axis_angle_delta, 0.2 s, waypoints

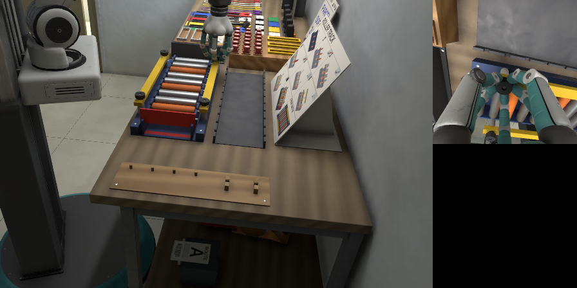R 572 161 893, 0 0 -100, -89 -45 0, 24, tips 0 -20 146, 19 -6 145, 11 15 146, -12 16 146, -21 -7 147. Base. Camera 176 -1116 1425, 26 78 -56, 96 -27 6

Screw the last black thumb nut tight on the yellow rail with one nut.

position: 0.0 0.0 0.1; rotation: -0.42 0.14 0.90 0.2; gripper: 2.6; thumb: 0.0 -0.1 -0.1; index: 0.2 0.0 -0.1; middle: 0.0 0.1 -0.1; ring: -0.1 0.1 -0.1; little: -0.1 0.0 -0.1
base: 0.0 0.0 0.0
